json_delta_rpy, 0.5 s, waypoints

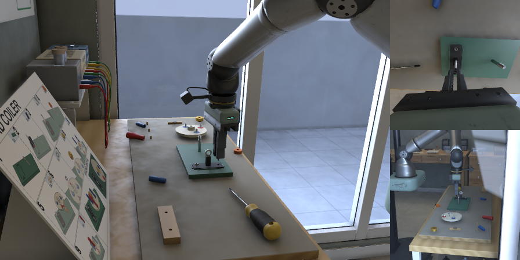R 453 -289 70, 0 1 -100, 12 -99 -1, 8. Base. Camera 702 558 429, -20 -92 -32, -98 20 3

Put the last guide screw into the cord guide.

{"arm": {"position": {"x": 0.5, "y": -0.9, "z": -14.2}, "grip": 0.00}}
